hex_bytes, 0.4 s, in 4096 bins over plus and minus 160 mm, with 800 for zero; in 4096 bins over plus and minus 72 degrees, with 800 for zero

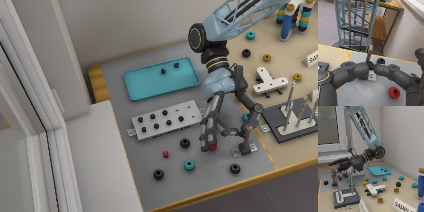R 145 868 586, 25 40 -88, -93 -16 -33, 7, tips 0 -16 158, 30 95 176, 0 15 160, -30 95 176. Base. Camera 1715, -6 78 62, 100 8 0

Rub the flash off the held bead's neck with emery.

76F80B819800800800FFF800800800800800800800800800800800800800800800
